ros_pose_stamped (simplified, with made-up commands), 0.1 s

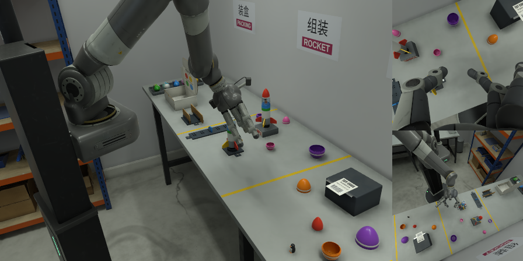R 552 -137 183, 42 -29 -86, -67 -74 -7, 46, tips 0 -36 176, 30 124 157, 0 34 178, -30 124 158. Camera -237 -929 742, 51 73 -46, 78 -61 -10
pose: {position: {x: 0.5519, y: -0.1369, z: 0.1825}, orientation: {x: 0.897, y: -0.354, z: 0.256, w: 0.062}}
gripper: {position: 0.0461}
thumb: {thumb_x: 0.0000, thumb_y: -0.0357, thumb_z: 0.1761}
index: {index_x: 0.0303, index_y: 0.1243, index_z: 0.1571}
middle: {middle_x: 0.0000, middle_y: 0.0336, middle_z: 0.1781}
ring: {ring_x: -0.0303, ring_y: 0.1240, ring_z: 0.1577}

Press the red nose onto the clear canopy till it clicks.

pose: {position: {x: 0.5406, y: -0.1798, z: 0.1735}, orientation: {x: 0.856, y: -0.459, z: 0.225, w: 0.081}}
gripper: {position: 0.0460}
thumb: {thumb_x: 0.0000, thumb_y: -0.0355, thumb_z: 0.1763}
index: {index_x: 0.0303, index_y: 0.1239, index_z: 0.1574}
middle: {middle_x: 0.0000, middle_y: 0.0339, middle_z: 0.1781}
ring: {ring_x: -0.0303, ring_y: 0.1242, ring_z: 0.1575}
